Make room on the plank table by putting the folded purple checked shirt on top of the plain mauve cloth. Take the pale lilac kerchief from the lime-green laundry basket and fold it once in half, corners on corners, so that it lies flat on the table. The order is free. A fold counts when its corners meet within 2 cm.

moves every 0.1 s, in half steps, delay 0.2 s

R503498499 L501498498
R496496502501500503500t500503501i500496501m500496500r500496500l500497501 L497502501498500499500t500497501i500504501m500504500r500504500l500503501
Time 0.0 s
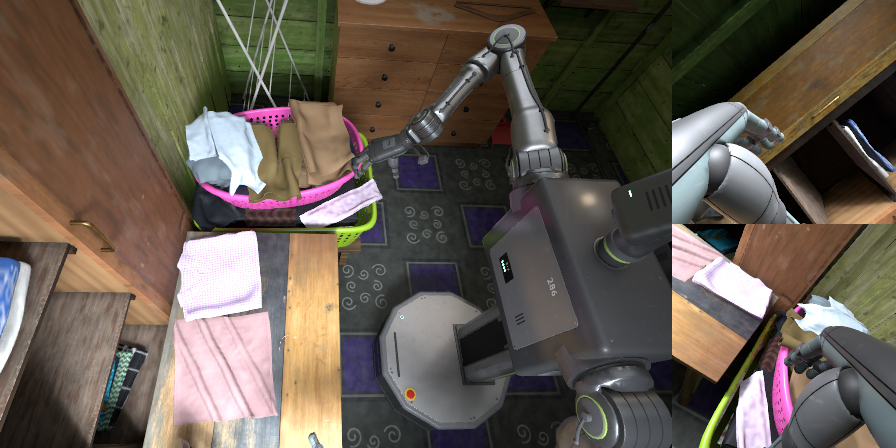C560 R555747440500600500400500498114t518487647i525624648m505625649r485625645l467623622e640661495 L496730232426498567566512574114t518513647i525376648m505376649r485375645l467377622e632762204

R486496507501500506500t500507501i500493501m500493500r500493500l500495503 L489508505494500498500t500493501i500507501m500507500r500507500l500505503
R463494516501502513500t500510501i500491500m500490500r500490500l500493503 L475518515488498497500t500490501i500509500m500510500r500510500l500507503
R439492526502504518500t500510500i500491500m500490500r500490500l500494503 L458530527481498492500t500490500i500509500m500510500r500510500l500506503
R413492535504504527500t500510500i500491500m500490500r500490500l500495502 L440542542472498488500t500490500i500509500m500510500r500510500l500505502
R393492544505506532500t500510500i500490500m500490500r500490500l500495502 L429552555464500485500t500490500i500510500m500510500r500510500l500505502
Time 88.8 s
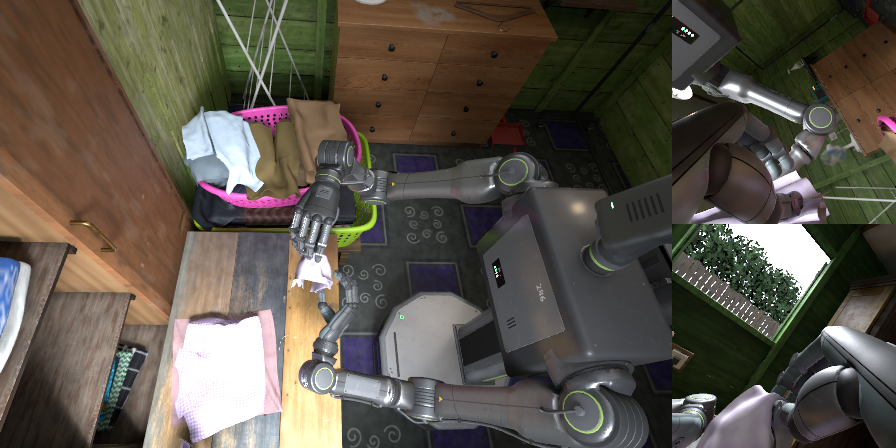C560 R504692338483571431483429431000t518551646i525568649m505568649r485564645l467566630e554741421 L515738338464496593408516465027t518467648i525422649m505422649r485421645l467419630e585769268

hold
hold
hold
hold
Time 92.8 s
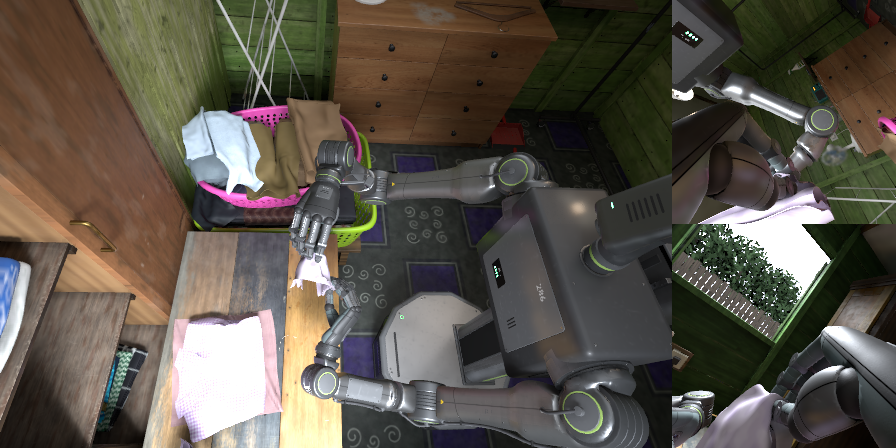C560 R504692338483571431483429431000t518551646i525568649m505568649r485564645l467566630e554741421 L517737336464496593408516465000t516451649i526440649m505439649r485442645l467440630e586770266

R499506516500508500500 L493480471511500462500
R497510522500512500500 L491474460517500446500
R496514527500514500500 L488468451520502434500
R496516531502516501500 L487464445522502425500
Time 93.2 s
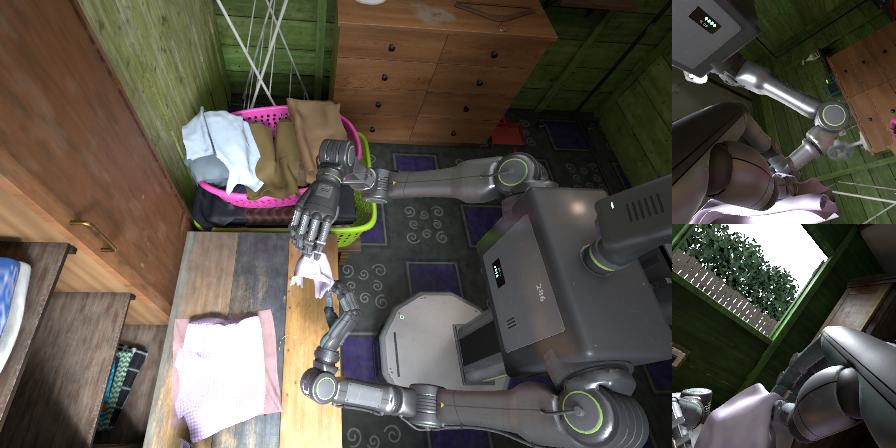C560 R504693340481571432480429432000t518551646i525568649m505568649r485564645l467566630e556741424 L516735332463498593413535466000t516451649i526440649m505439649r485442645l467440630e586771262

R496518531500516500500 L484462446522504421500
R495520533500514500500 L483462450519502419500
R496522531500514500500 L482462459513500417500
R495526528500514500500 L481460470506498417500
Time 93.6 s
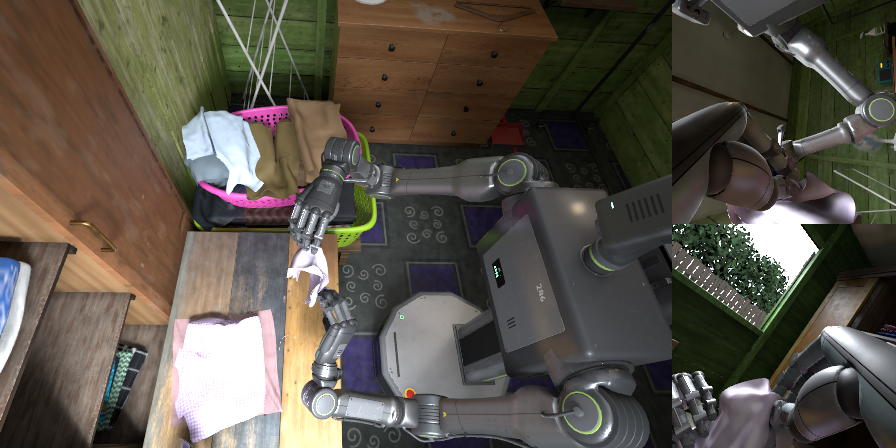C560 R502696346475571434474429434000t518551646i525568649m505568649r485564645l467566630e560743430 L513729323465503594436572474000t516451649i526440649m505439649r485442645l467440630e588772256

R495530525502514501500 L481456478503496417500
R496532524500512500500 L481450482503496417500
R496532524500510500500 L481446485504494418500
R497532522500510500500 L483438486508492424500
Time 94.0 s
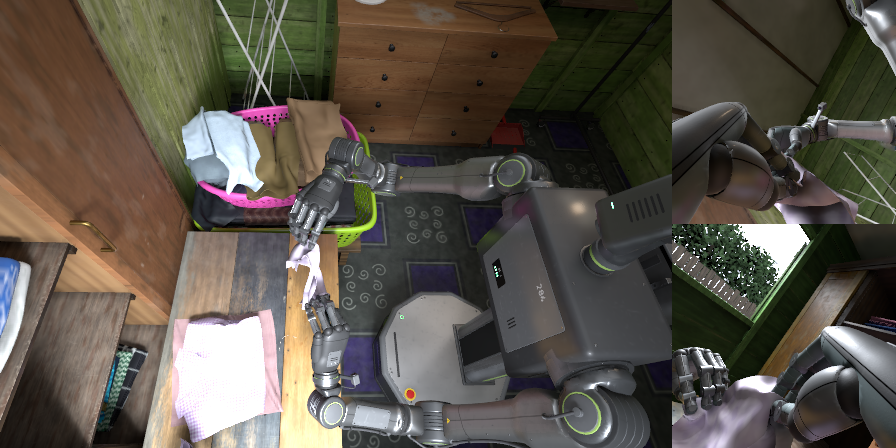C560 R501701351470571436469429436000t518551646i525568649m505568649r485564645l467566630e566746434 L510724319469517594477594475000t516451649i526440649m505439649r485442645l467440630e591773253

R498530521500510500500 L486434485509490429500
R500530514501510503500 L490432490509490433500
R500530507501508503500 L495434497505492438500
R502530501499508502500 L498436506502494441500
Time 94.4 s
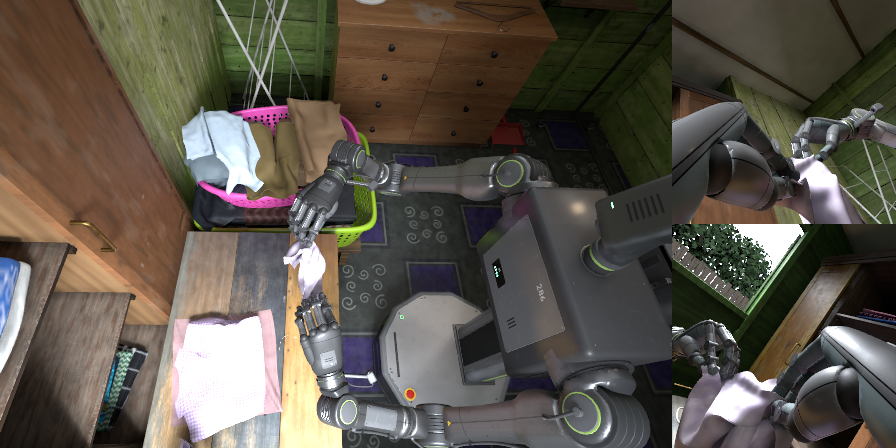C560 R500707354466571438466429438000t518551646i525568649m505568649r485564645l467566630e571749436 L507714317475526593519596479000t516451649i526440649m505439649r485442645l467440630e590773251

R502530494499506502500 L500438514495494443500
R503528488499506502500 L501440520491494446500
R504528483499504502500 L499444523488494443500m500504498
R506528480499504502500 L494444520489490442500
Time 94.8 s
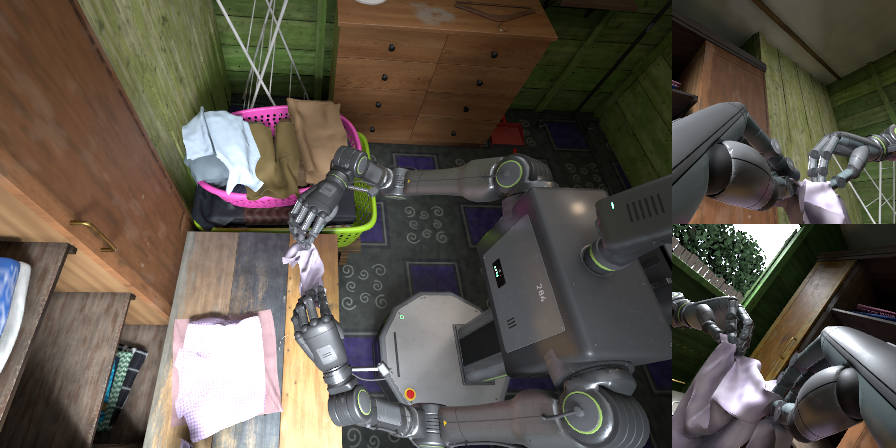C560 R499712354463570439464428440000t518551646i525568649m505568649r485564645l467566630e575754434 L507705319482534592550584478000t516451649i526440649m505439649r485442645l467440630e584770252

R507528476496504502500 L489442517488484439500
R507528476496504502500 L483438508492474437500
R508526474496504502500 L478436500497466437500
R506522477 L476440493502462443500
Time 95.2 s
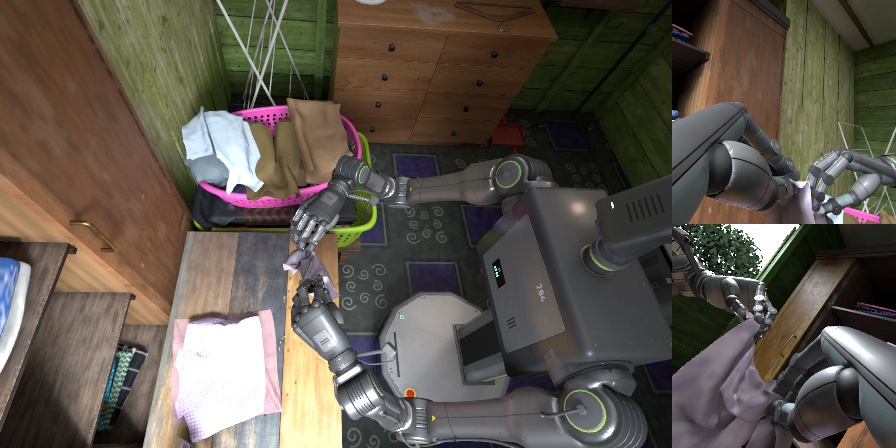C560 R500717351461568439464427442000t518551646i525568649m505568649r485564645l467566630e579760428 L505697322489545589576561478000t516451649i526440649m504439649r485442645l467440630e572762255

R506520480499504502500 L476446489505462453500
R506514485499502502500 L482456488505468465500
R505508489 L488468489504478476500
L494480494502486487500
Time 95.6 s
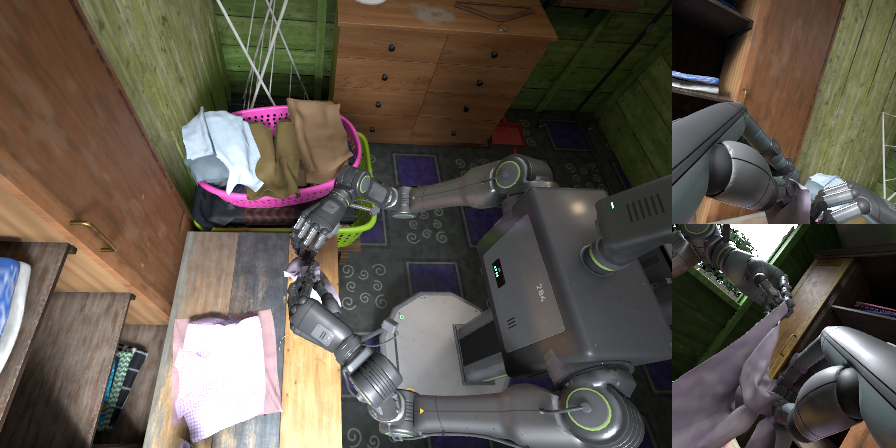C560 R500721348459567438463426444000t518551646i525568649m505568649r485564645l467566630e582764422 L501688321485546587593536497000t516451649i526440649m504439649r485442645l467440630e561753259

R502500497 L498490496
hold
hold
hold
